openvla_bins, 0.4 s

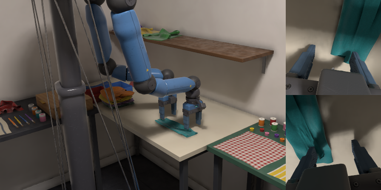R 255 150 1689, 5 94 35, 81 -24 54, 72. L 140 108 1823, 5 94 34, -81 24 -54, 72. Base. Camera 766, -5 -94 -34

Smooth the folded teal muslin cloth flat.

128 128 128 128 128 128 197 125 128 126 128 128 128 196 128 128 128
